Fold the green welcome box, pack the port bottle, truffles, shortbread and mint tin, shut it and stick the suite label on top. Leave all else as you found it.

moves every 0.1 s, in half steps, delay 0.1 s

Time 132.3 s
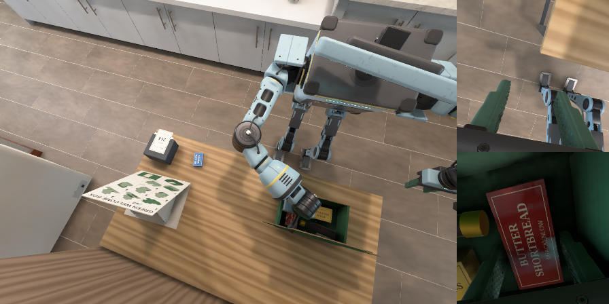C570 R550741267500600500404500529059e502673325 L655703283500600500404500529051e727658309

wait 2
R500450500e500464500
R500400500500502500500e494442506
R497390501500512500500e497440505
R491412506502528501503e496454507
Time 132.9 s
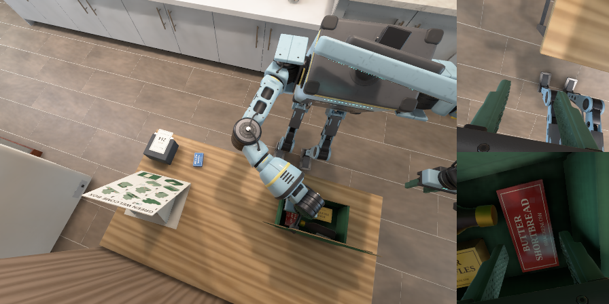C570 R550730266500600499404500529059e501667326 L655703283500600500404500529051e727658309

R474432509500550500500
R453456519501570498504
R431470528501578498500
R411474537500578500500
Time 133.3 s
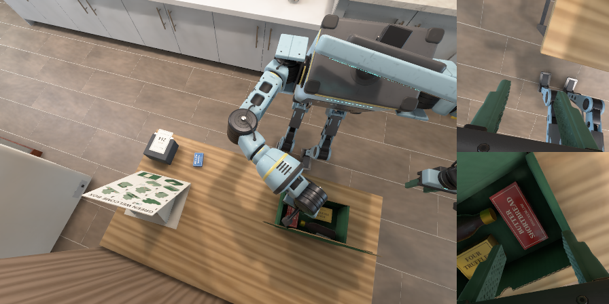C570 R545715269500600500421500561065e497659330 L655703283500600500404500529051e727658309

R399480543502574501500
R393484544502568501504e434488567
R392488546500564500500e436488575
R391490548500562500500
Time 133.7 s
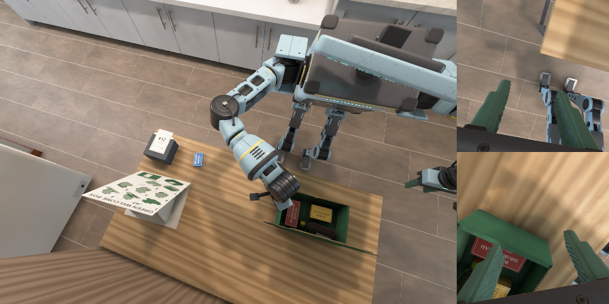C570 R526710277500600500460500592069e482656343 L655703283500600500404500529051e727658309

R392492546500558500500
R391496545502556501504
R391498548502554501500
R391500548500554500500e464504575
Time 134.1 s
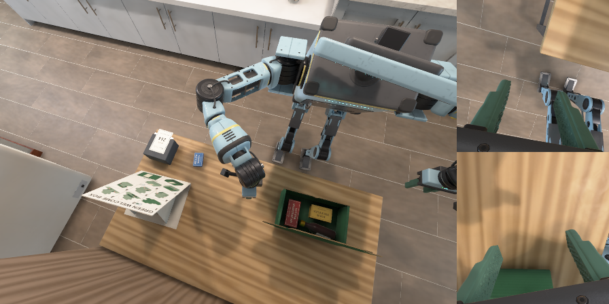C570 R500708289500600500510500599073e470657360 L655703283500600500404500529051e727659309

R391504548500556500500
R394506547502558501504
R395510550502558501500
R393510549499562502500
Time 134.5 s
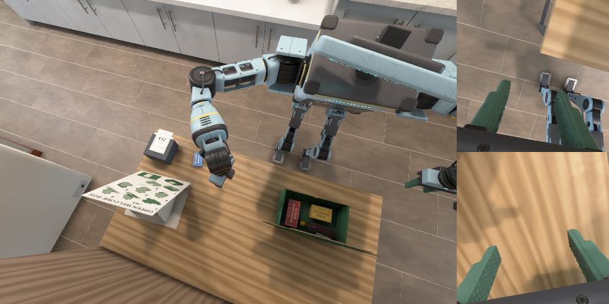C570 R476709300501600500551500586077e463659376 L655703283500600500404500529051e727658309

R395514550500568500500
R400518549500572500500
R412524545502574501500
R427530540501576503500e497508529
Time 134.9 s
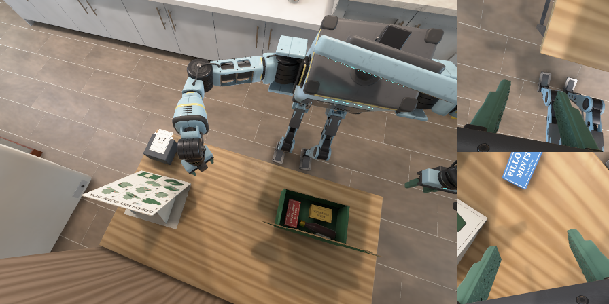C570 R456712310501600500583499556077e460663388 L655703283500600500404500529051e727658309

R452540535501570503500e497506529
R474544528499558502500
R490532515500534500500
R497512505500512500500
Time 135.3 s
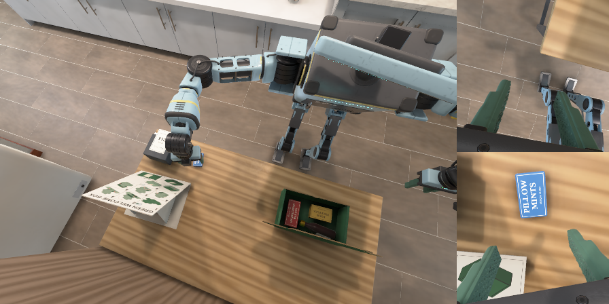C570 R442720319500600500600500500077e460665394 L655703283500600500404500529051e727658309

hold
hold
R509526526500502500500
R516556549500506500500
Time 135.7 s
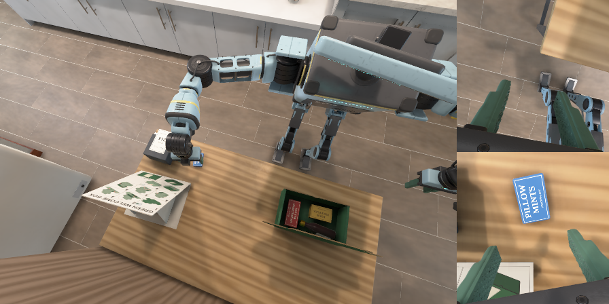C570 R442722320500600500600500495077e460666395 L655703283500600500404500529051e727658309

R512576544
R506580523500502500494
R502566508
R501542503
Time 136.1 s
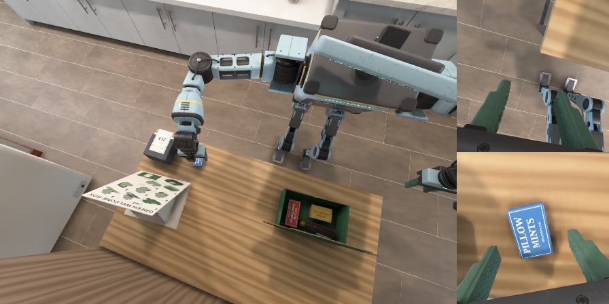C570 R444737328500600500600500491077e459670402 L655703283500600500404500529051e727658309

R500518500
hold
hold
R501500498498500499460
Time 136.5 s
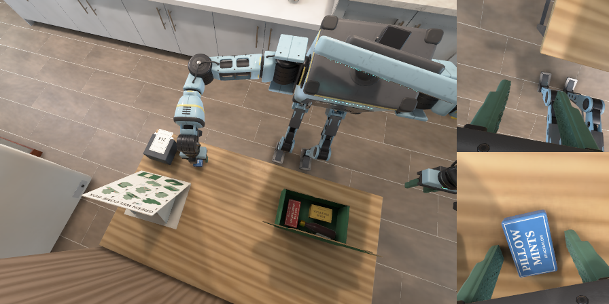C570 R444742328500600500600500491071e459671402 L655703283500600500404500529051e727658309

R501500498500500500460
R500500500500500500460
R500500500500500500460
R500500500500500500490
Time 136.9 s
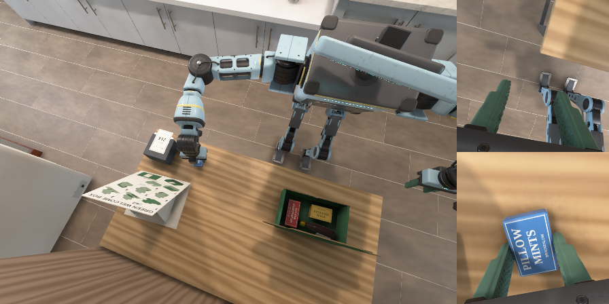C570 R444742328500600500600500491044e459671402 L655703283500600500404500529051e727658309

R500500500500500500490
R500500500500500500490
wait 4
R500452500
R501408498500494500500
R512414493500468500500
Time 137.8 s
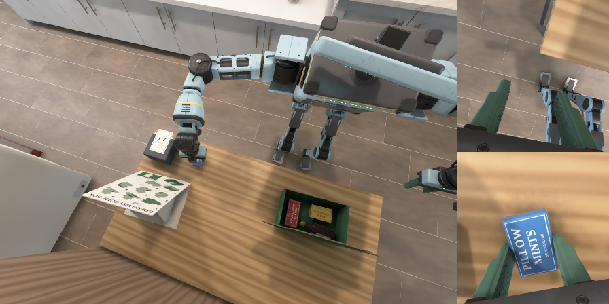C570 R444735328500600499600500492044e459671403 L655703283500600500404500529051e727658309

R525444488503438499500
R547458473503424499500e498486477
R566460462500424500500e499482468
R583464455500428500500e501478460 Le499498502
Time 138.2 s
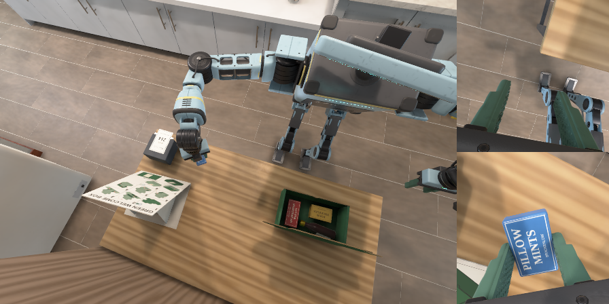C570 R452723324500600500593500537044e459668401 L655703283500600500404500529051e727658309

R593468451500432500500
R596468446500436500500
R597472445501440498500
R596478446501444498500
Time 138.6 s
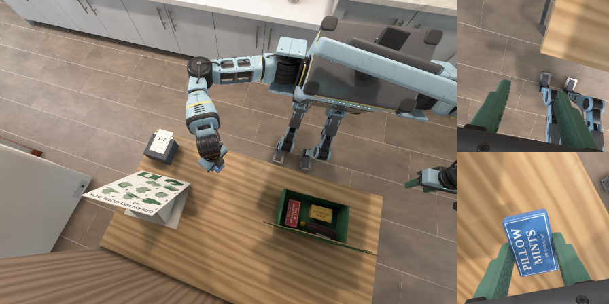C570 R472715312499600500563501578044e460663390 L655703283500600500404500529051e727658309

R598480447499446497500
R599480446498448499500e524476425
R599482446500448500500e531476417
R597484445500448500500e537482416
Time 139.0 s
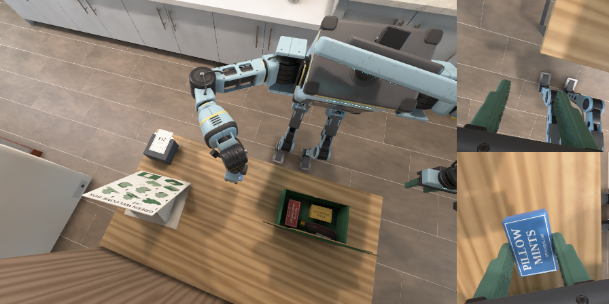C570 R493711300500600500526500597044e464659374 L655703283500600500404500529051e727657309

R599488446501448498500e542482420
R600490444498446499500
R600490444498446499500
R599494446500444500500
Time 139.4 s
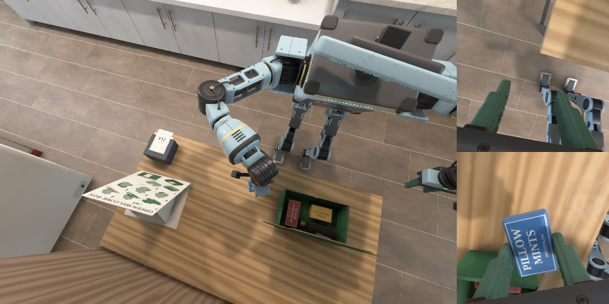C570 R515708287500600500485500599044e473655355 L655703283500600500404500529051e727657310

R599496446500440500500
R597500445498434499500e573496426
R593506447498430499500 Le499510497
R583512455500426500500
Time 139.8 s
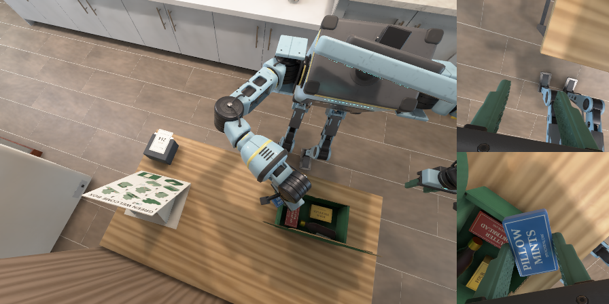C570 R534708277500600500447500585044e487654338 L655703283500600500404500529051e727657310

R569520462500424500500
R547528473498428499500
R526538486498438499500
R512526493498464499500
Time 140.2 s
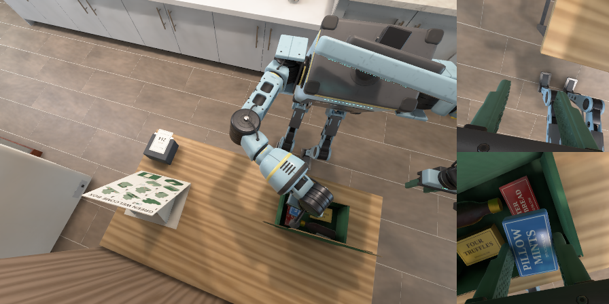C570 R549713268500600500408500538044e500658328 L655703283500600500404500529051e727658309

R504508498500488500500
hold
hold
R496532492
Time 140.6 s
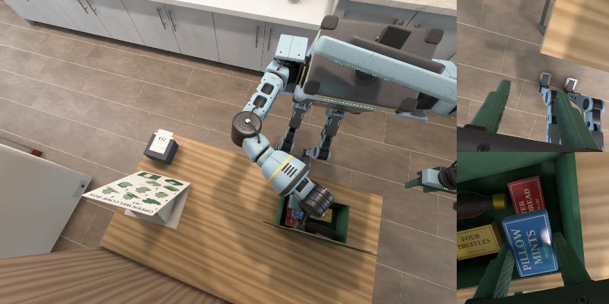C570 R550715267500600500404500528044e501660326 L655703283500600500404500529051e727658309

R494562484
R496576485
R498570489
R499550497
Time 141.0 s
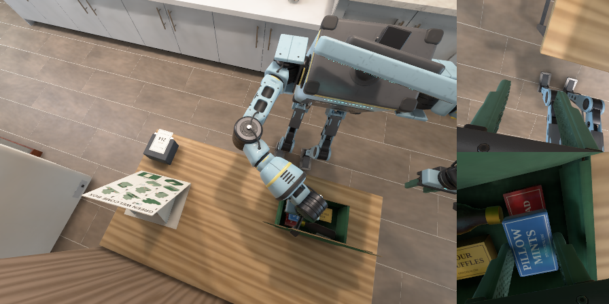C570 R549728264500600501404500529044e502666325 L655703283500600500404500529051e727658309

R500526500
R500516500
R500516500500500500510
R500510500
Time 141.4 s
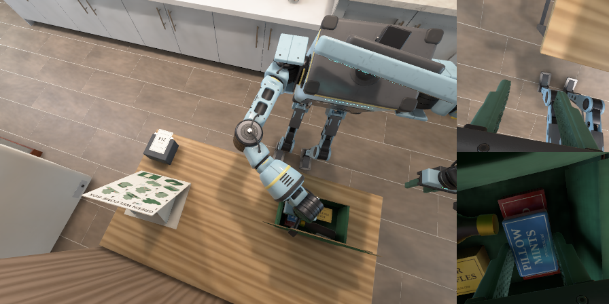C570 R549734264500600500404500529044e503670325 L655703283500600500404500529051e727658309

hold
hold
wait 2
R500452500e500470500 L489492488509470504500
R498408499498502499503e494446506 L475482473517440507497
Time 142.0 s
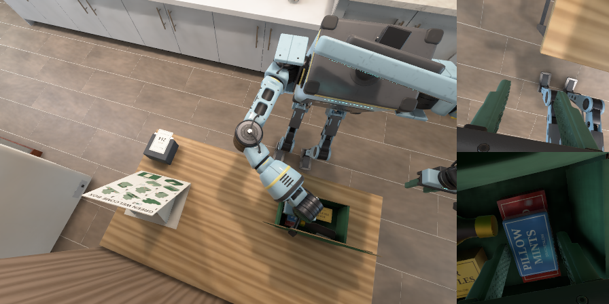C570 R549735264500600501404500529054e503671325 L655703282499600501404499526051e727658309

R499394497494520498500 L457470452521432509500e463476466
R501404498491540499503 L444462436521432509500
R505400496487556498500 L436456423516436508500
R505394496485562497504 L432458418516442508500
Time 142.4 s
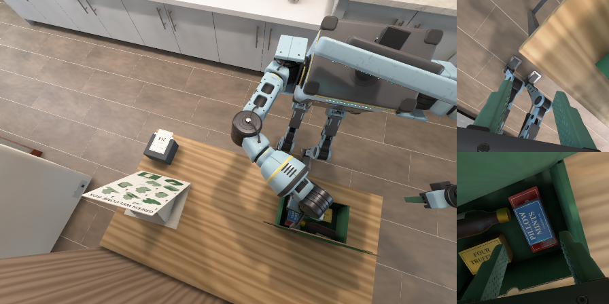C570 R549712264500600495412503548060e501659327 L645696271490599513404493475048e719654302

R504390493483562496500 L430458417516446508500
R504390493483562496503 L430460415514446507497e421474457
R506392492485560497500 L428464413514446507500e417476462
R504390486485560497503 L428468413514444507500e413484464
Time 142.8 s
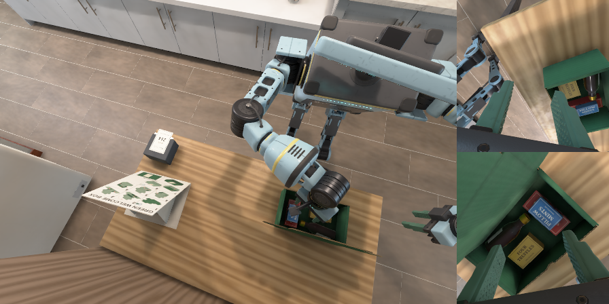C570 R550688262497598483444513582067e502646330 L629687253478596518423494437045e702649292

R503394481485564497500 L428478413516440508500e411492467
R499400476482568498500 L427486415516438508500
R495418468482568498500 L431506420513446506500
R490436457482566498500 L438522430509460504500
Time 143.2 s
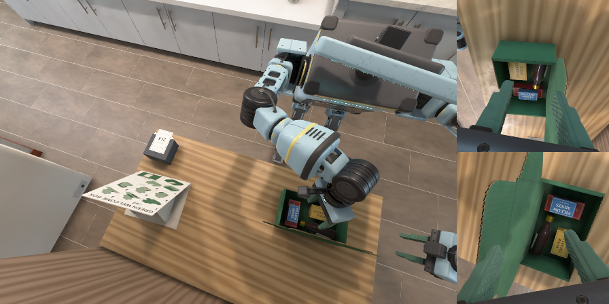C570 R551665258488596474489525596070e510634331 L613682235464592518458501409045e682647285

R484468441485556497500 L461520457505478503500
R482492433488542499500
R488502456493524500500
R498502484
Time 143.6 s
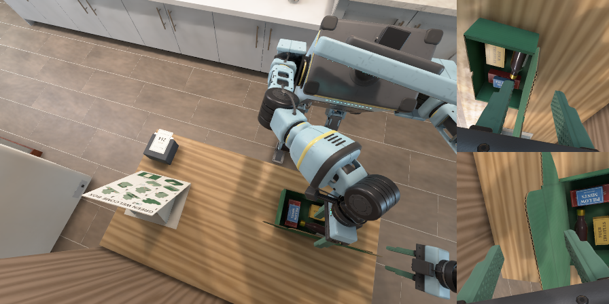C570 R547659246479594472526533591070e524631327 L606685227460590516471504404045e669650282

R497502498 L500500500
hold
hold
hold
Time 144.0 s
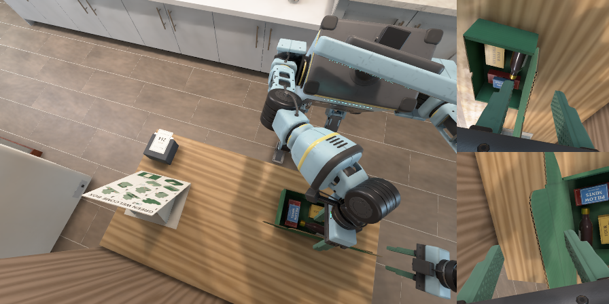C570 R547659245479593471527534590070e525632327 L606685227460590515471504404045e670650282

L492520504500500500492
R500506500500500500490 L480540508500500500484
R498532499 L477548509
R495560497500500500480 L478546507500500500492
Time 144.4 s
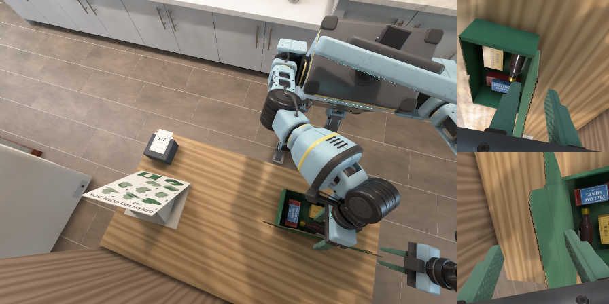C570 R547660245479593471527534590063e525632327 L604691228460591515471504404029e670651282

R493574496 L478548507
R495570497e473522497 L477544509
R498542499 L487526506
R501512503500500500479 L496506502500500500480
